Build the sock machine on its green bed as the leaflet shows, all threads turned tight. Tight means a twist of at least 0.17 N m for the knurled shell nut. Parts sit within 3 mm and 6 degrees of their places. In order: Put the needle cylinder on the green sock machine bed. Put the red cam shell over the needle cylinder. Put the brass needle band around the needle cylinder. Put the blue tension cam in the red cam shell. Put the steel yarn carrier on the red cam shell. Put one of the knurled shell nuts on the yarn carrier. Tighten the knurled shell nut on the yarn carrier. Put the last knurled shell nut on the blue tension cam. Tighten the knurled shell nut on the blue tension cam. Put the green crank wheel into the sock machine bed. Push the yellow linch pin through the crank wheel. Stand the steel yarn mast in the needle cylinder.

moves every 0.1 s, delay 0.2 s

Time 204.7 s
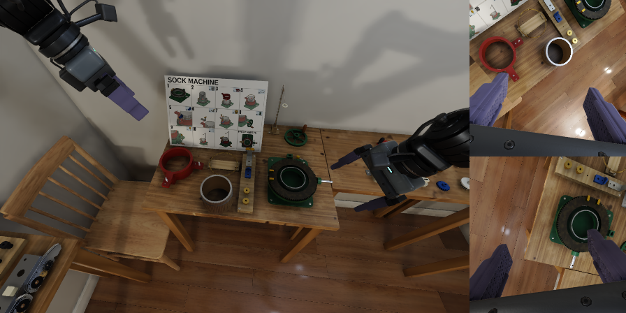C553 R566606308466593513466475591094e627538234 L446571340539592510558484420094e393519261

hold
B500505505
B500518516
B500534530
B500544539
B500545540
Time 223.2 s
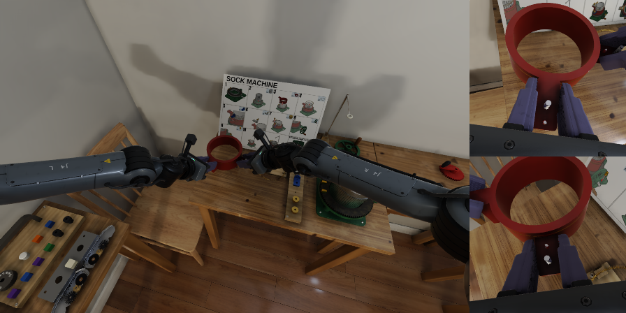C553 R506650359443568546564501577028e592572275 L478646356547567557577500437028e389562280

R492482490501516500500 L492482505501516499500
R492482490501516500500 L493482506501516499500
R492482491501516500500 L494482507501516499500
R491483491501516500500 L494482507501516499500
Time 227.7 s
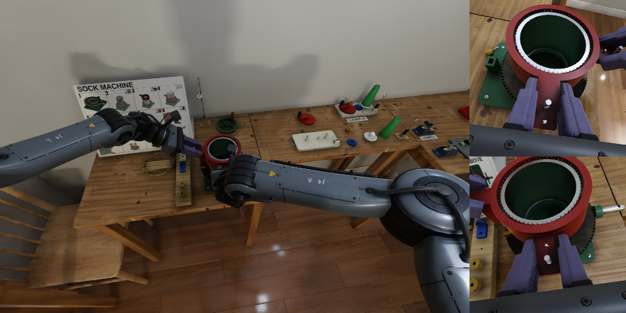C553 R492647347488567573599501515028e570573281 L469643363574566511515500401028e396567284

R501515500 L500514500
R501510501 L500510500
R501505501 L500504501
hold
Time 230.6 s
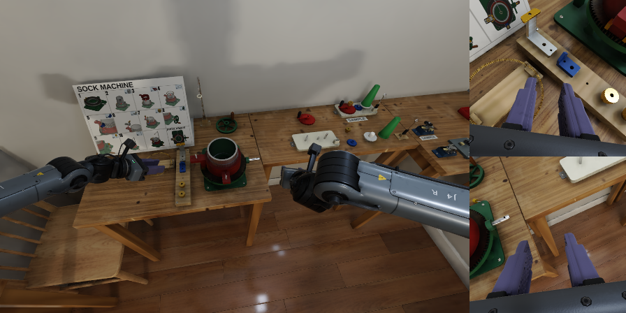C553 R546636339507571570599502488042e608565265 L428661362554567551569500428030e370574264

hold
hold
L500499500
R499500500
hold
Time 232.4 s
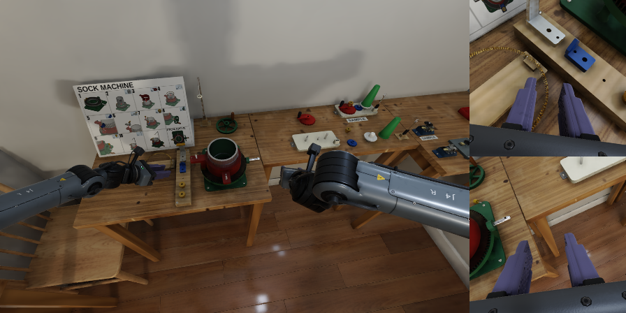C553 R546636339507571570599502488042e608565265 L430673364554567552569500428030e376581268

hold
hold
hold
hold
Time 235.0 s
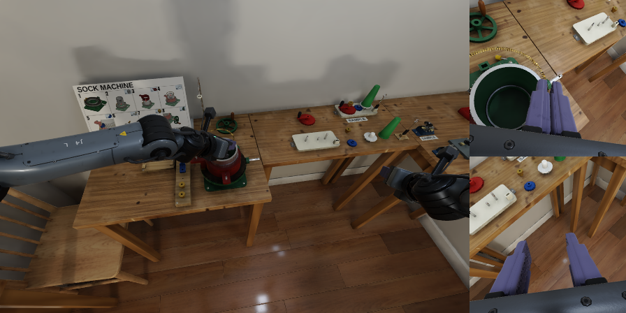C553 R620624329534568566589500455045e639565221 L501630361549566557582486445005e404562288

hold
hold
L498504499
L497507500
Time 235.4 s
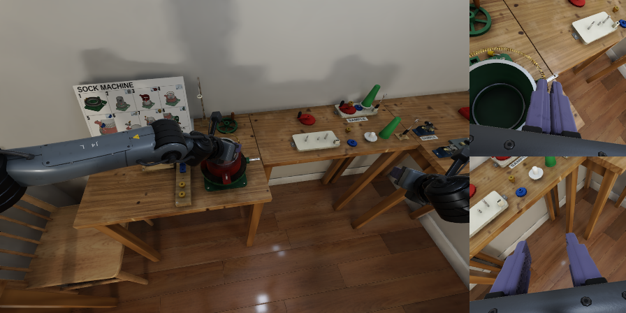C553 R623624328535567565588500453045e640565221 L503632361549566557583484446005e404563288

L497510500
L499510500
L501508500
L502505499
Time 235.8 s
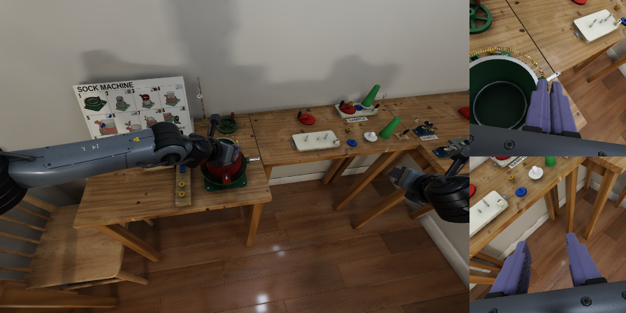C553 R623624328535567565588500453045e640565221 L502636361549566557583484446005e404565288

L501503499
hold
hold
hold
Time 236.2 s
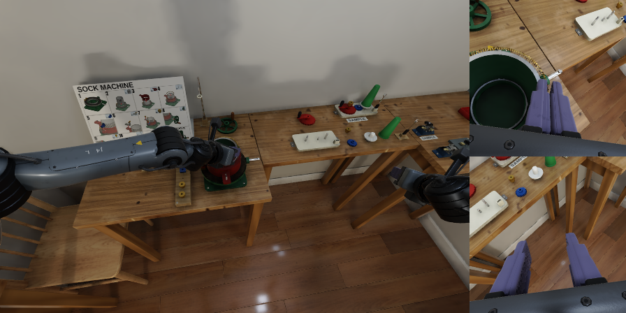C553 R623624328535567565588500453045e640565221 L502637361549566557583485446005e404566288

L500500499500499500511
hold
hold
L500500500
hold
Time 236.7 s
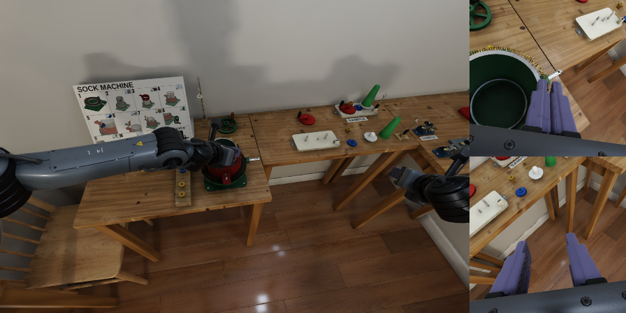C553 R623624328535567565588500453045e640565221 L502637361549566557583485446006e404566288

hold
L497494500500498501500
L493483500500495501500
L481480500500492501506
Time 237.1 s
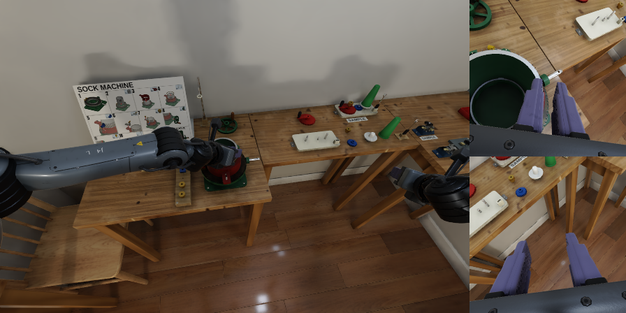C553 R623624328535567565588500453045e640565221 L502637361549566557583485447016e404566288

L465488498501489501500
L454498496501487502510e475493487
L451503496501488502500e473497485
L451507497502489502515e472501483
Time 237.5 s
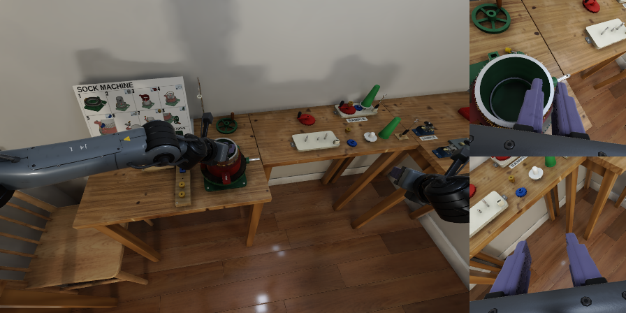C553 R623624328535567565588500453045e640565221 L491631360539566564590487459016e396562284

L450511496502488502500e474503483
L451513496502488502504
L453516497502488503500
L456521498502487503503
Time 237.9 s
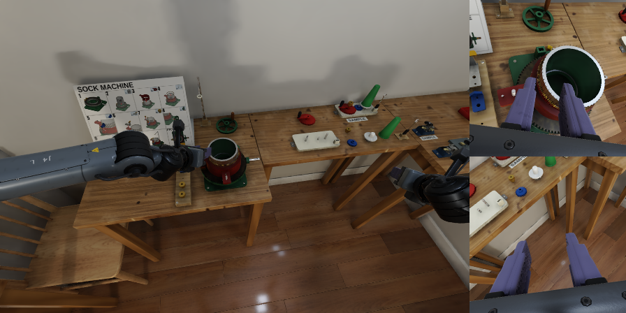C553 R623624328535567565588500453045e640565221 L469634358525565572596490476035e385563277

L461524500502486503500
L469529503503486503500
L478534506504486504500e512515511
L490536509504487504500e523517518
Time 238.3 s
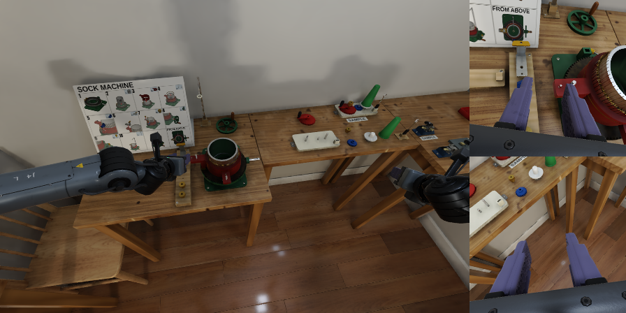C553 R623624328535567565588500453045e640565221 L450644358507563577600495495038e381569274

L501535512503489503500e529521520
L505527509502492502500e525518516
L504512504
hold
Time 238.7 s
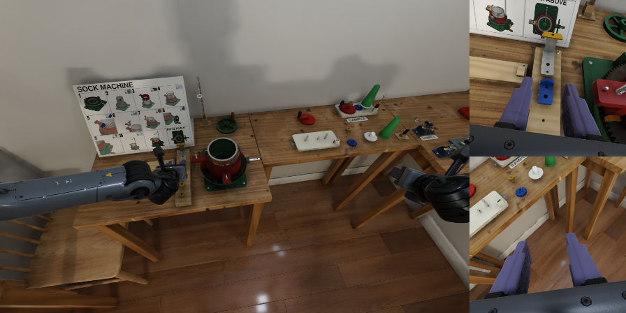C553 R623624328535567565588500453045e640565221 L447660362490559580599500513038e392577282

hold
hold
L498511507500500500496
L496521514
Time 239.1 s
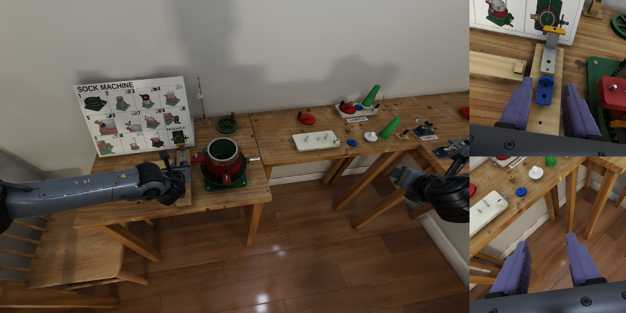C553 R623624328535567565588500453045e640565221 L447661362488559580599500515038e392577282

L498522512
L499517507
L499509503
hold
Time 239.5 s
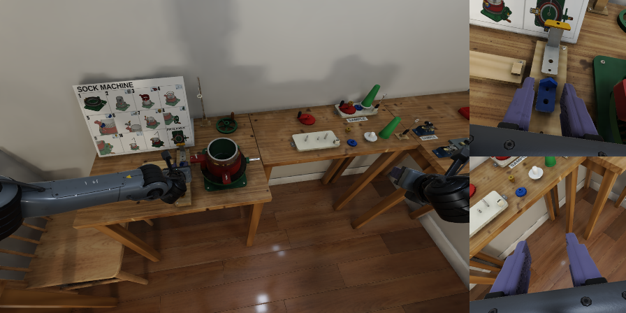C553 R623624328535567565588500453045e640565221 L446669367488559580599500515034e396581284

hold
L501500500500500500466
hold
L500500500
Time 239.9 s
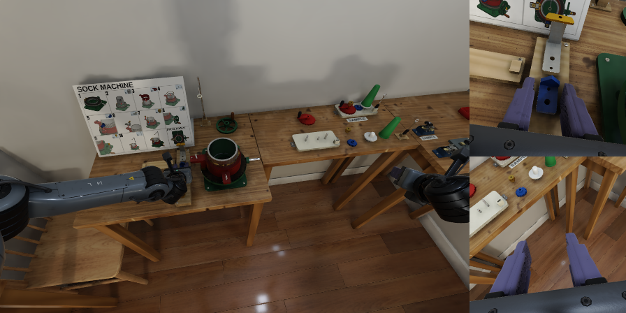C553 R623624328535567565588500453045e640565221 L446670367488559580599500515034e396581284

hold
hold
hold
hold
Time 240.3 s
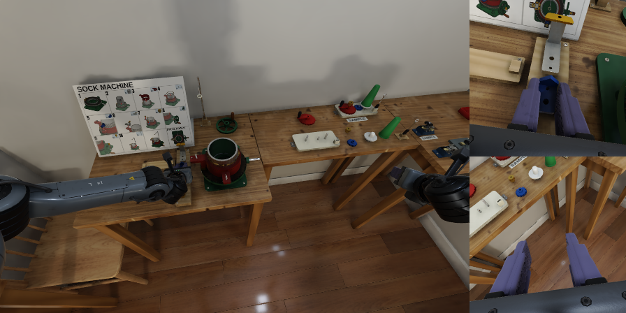C553 R623624328535567565588500453045e640565221 L446670368488559580599500515022e396581284

hold
L500487498498501499500
L499475493495502498500
L497470483493504498500
L499470472493504498500e477481486
L508472467495503498500e485482491
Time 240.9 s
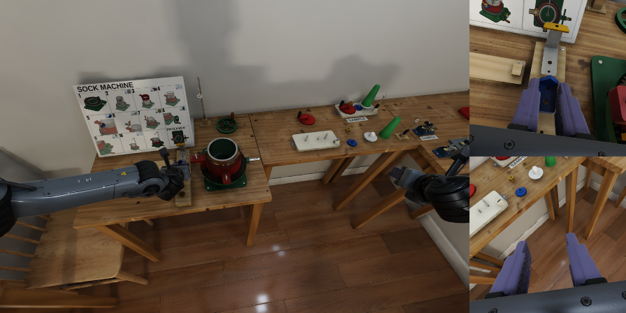C553 R623624328535567565588500453045e640565221 L446661364492564576599499511022e390576281

L519475468
L530480473501499501500
L538483479503498501500
L542486483504497501500
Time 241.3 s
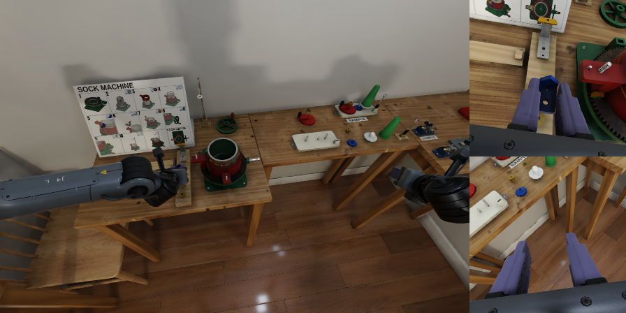C553 R623624328535567565588500453045e640565221 L453651350495567574600498509022e389571280

L540488485504497502500e552501525
L534491486505497502500e553497522
L527492488504497502500e551489518
L520495490503498501500e543481511
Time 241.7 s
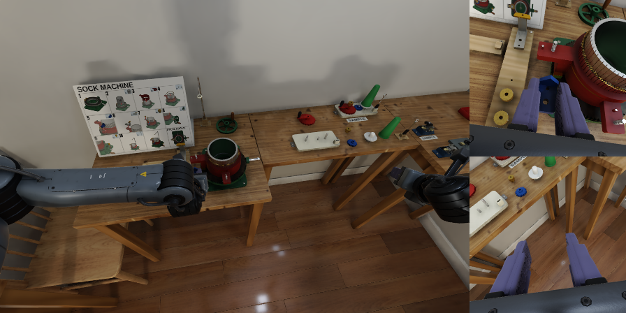C553 R623624328535567565588499453045e640565221 L469645343490562578599499513022e408571290

L512497494502499501500e534475506
L504498497501499501500e518484502
Le507495501
L500501500
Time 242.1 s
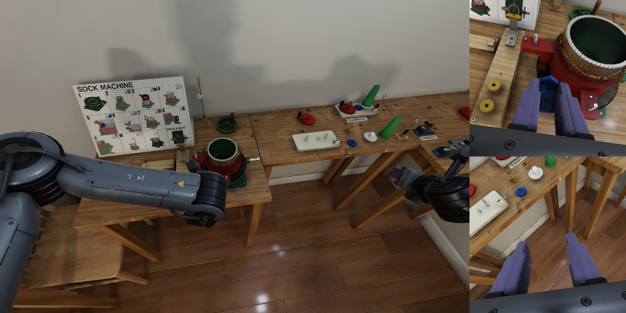C553 R623624328535567565588499453045e640565221 L475643340488559580599500515022e423563293

hold
L503500501
L515500505e517492501
L527501509e534483501
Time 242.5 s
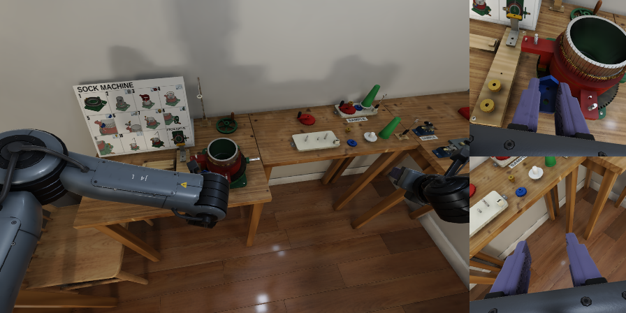C553 R623624328535567565588500453045e640565221 L476643340488559580599500515022e424563293

L534500511499501500500e542482500
L532501510e538483497
L523503507e528493498
L514504504e515501499
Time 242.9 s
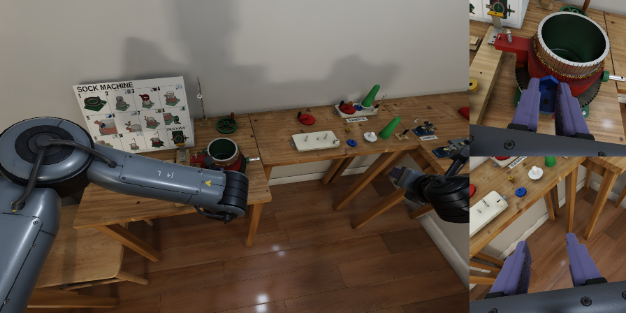C553 R623624328535567565588499453045e640565221 L489644344488560579599500515022e440556293

L506505502
L502505500
L500504500
L500504500
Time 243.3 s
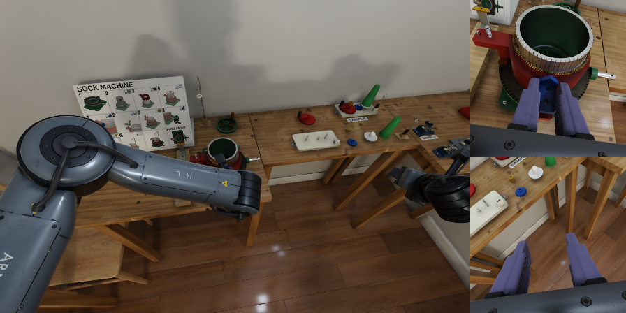C553 R623623328535567565588500453045e640565221 L492645345488560579599500514022e444557293

hold
L500501500
hold
hold
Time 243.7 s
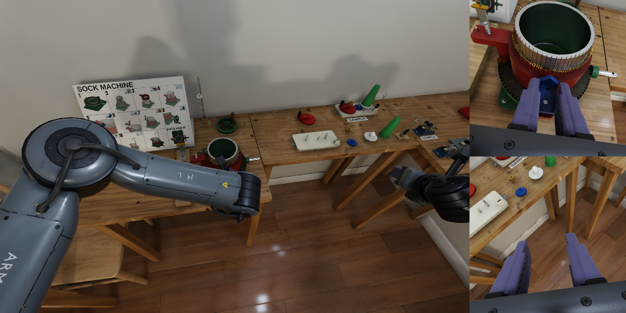C553 R623623328535567565588500453045e640565221 L492647346488560579599500514022e444558293

L500504500
L500508500
L500509500
L500508500
hold
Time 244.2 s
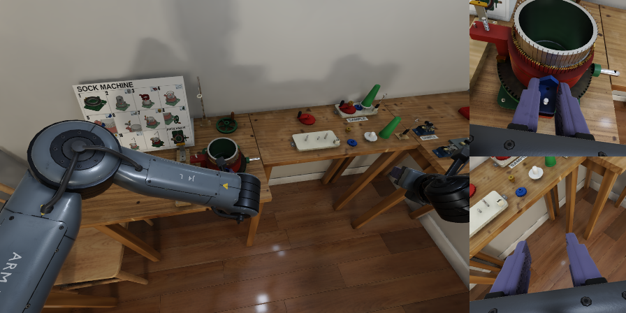C553 R623623328535567565588500453045e640565221 L493649346488560579599500514022e445559293

hold
hold
L500502499500500500513
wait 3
L500502500
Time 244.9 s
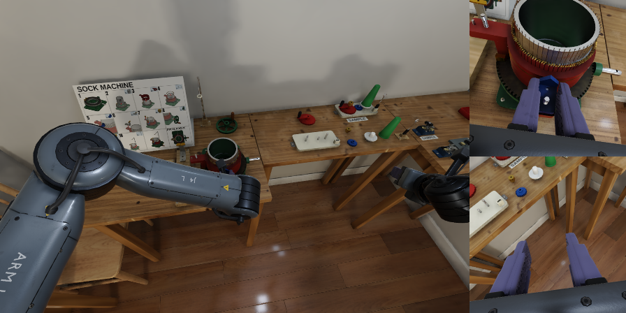C553 R623624328535567565588500453045e640565221 L493650346488559580599500515025e445560293

hold
L500492498
L500477494499500499500
L494467500497500498500
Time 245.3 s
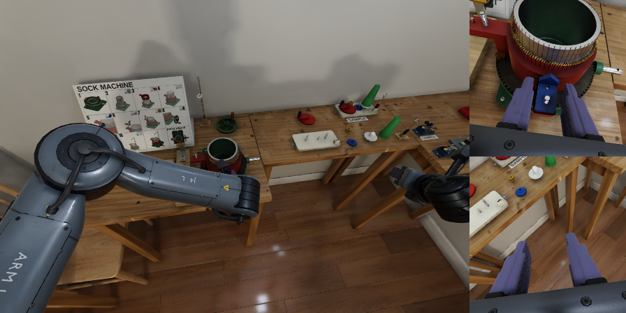C553 R623623328535567565588500453045e640565221 L493649345488559580599500515035e445560293

L482465512494500496500
L471469521492500495503
L464477527490501496500e447481491
L462488530489501497500
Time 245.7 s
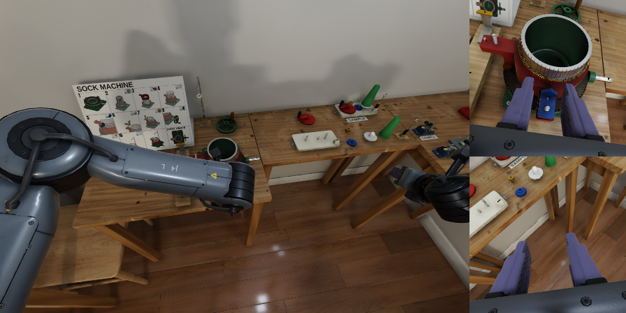C553 R623623328535567565588500453045e640565221 L487636348491565576599497515035e429549291

L460497531489501498500
L460507530488500499500
L462516529488500499500
L464524528488501499500
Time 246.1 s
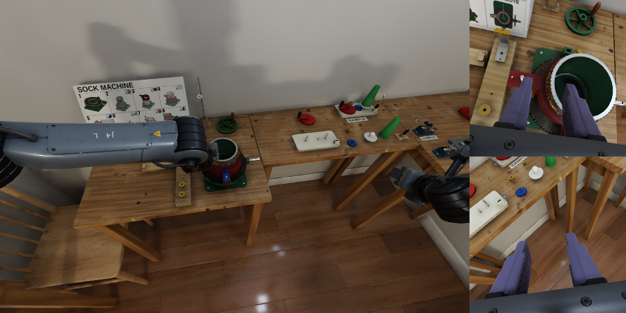C553 R623624328535567565588500453045e640565221 L470633361494577564599495515038e413548288

L466530527488500500500
L469534526489500500500
L473537525489500500500
L476538523490500500500
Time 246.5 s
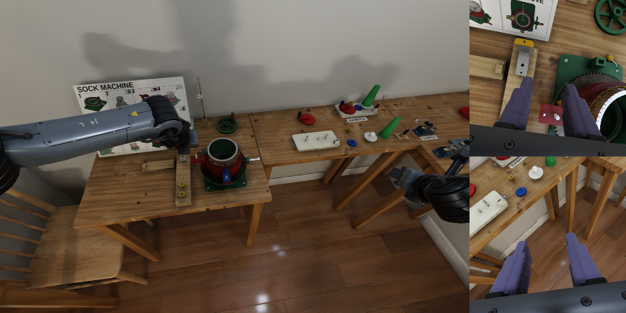C553 R623624328535567565588500453045e640565221 L454644373495588548599497515038e412557290

L479536521492500500500
L485526515494500501500
L494512507
L499502502
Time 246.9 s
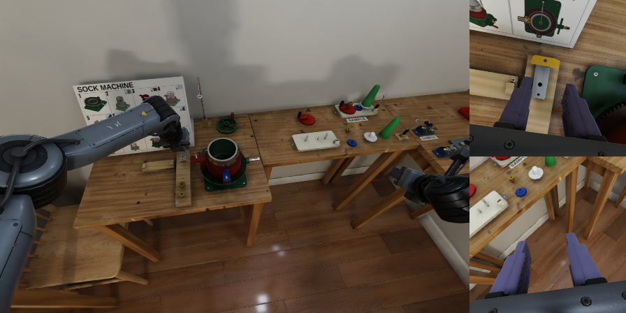C553 R623624328535567565588499453045e640565221 L444661383495594534599500515038e425570294

hold
hold
hold
L500512503500500500495
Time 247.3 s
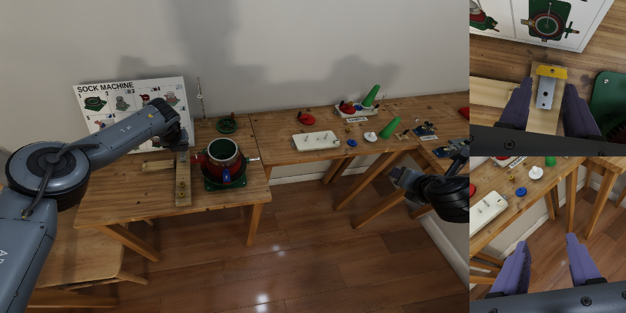C553 R623624328535567565588500453045e640565221 L443662384495594534599500515038e425571294

L500524505
L501525504500499499500
L500518503
L500509502501500500500
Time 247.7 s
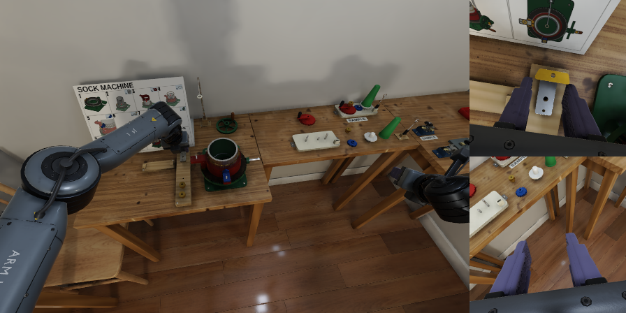C553 R623624328535567565588499453045e640565221 L443670385495594533599500516038e430578294

hold
hold
L499500500500500500466
hold
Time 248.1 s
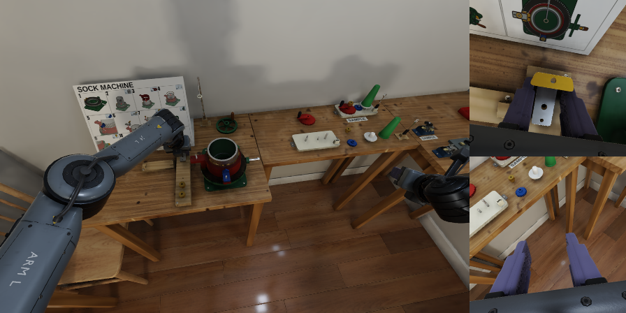C553 R623624328535567565588500453045e640565221 L444672386495594534599500515033e431580294

L500500500
hold
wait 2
L501487499499503502500
L502473497499507503500
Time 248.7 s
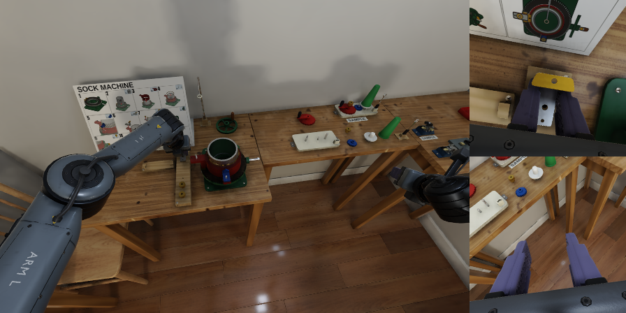C553 R623624328535567565588500453045e640565221 L443672386495594534599500515023e431580294

L504468494498511504500
L508471489497515504500
L511474487497517503500e484479498
L511476488498518502500e485483497
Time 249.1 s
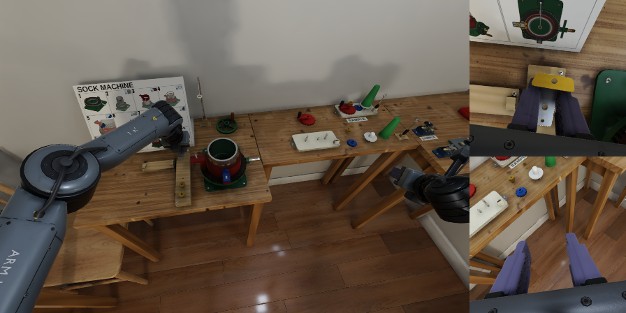C553 R623624328535567565588500453045e640565221 L446660383495595532600506499023e426568294

L510479489498518501500e487485497
L511481490498517500500e490485497
L510484492498517500500e493486497
L508487493498518499500e494487497
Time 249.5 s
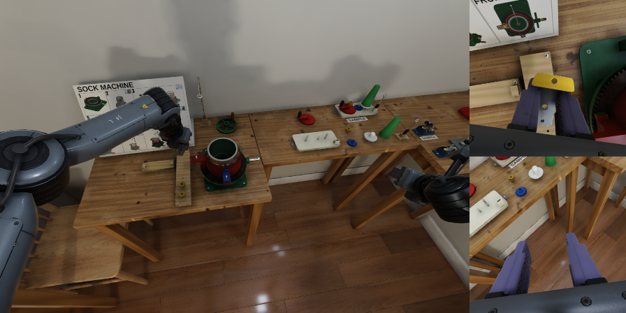C553 R623624328535567565588500453045e640565221 L450651378501595530597507475023e420561292

L508489495499518499500e496490498
L507491496499518499500
L506492497499518498500
L505493498499518498500
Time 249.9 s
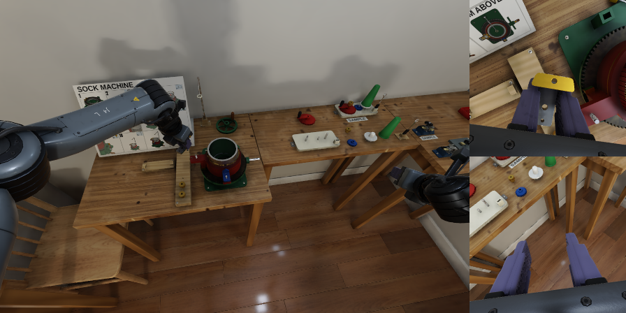C553 R623624328535567565588500453045e640565221 L454645375510596526584506446023e418556291

L505495499499518499500
L506496500499518498500e505504502
L505496501499517498500e504506502
L504497501500517498500
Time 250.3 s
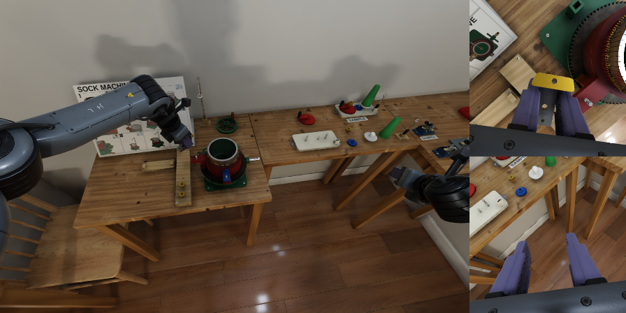C553 R623624328535567565588500453045e640565221 L456643375518596521569503427023e418556291

L504498502500518498500
L504499503500518498500
L504498503500517498500
L503499503500516498500e515509504
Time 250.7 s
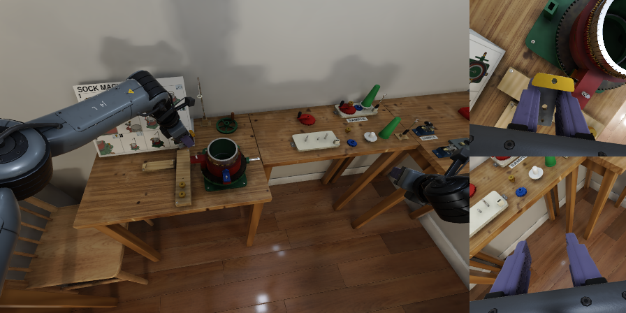C553 R623624328535567565588500453045e640565221 L458642376526595515546501411023e422557292

L503499503500515498500
L503499502501514498500
L502499502501510499500
L501500502500506499500
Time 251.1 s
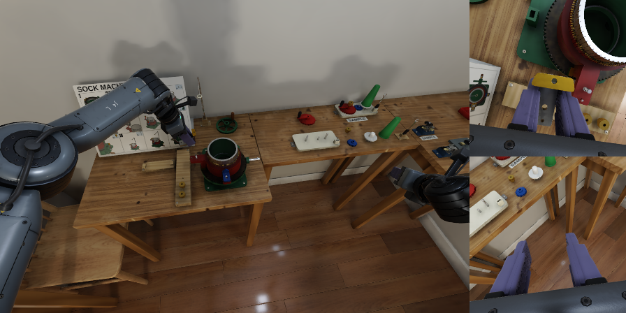C553 R623624328535567565588499453045e640565221 L460641377532594508523500403023e429560294

hold
L500499500500501500500
hold
hold
